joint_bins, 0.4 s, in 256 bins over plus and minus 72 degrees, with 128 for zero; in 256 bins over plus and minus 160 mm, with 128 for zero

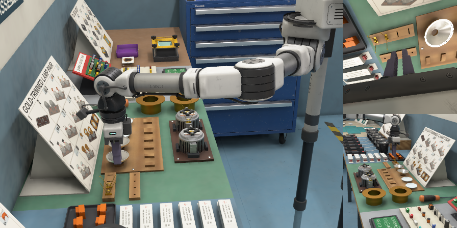R joints -56 97 97 84 82 84 156, 801 143 89, -1 -1 -100, -6 -100 1, 12. Torso joints 590. Base. Camera 766 1242 741, -10 -90 -43, -99 12 -2

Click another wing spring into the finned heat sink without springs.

133 125 130 112 129 128 138 27 128 128 128 128
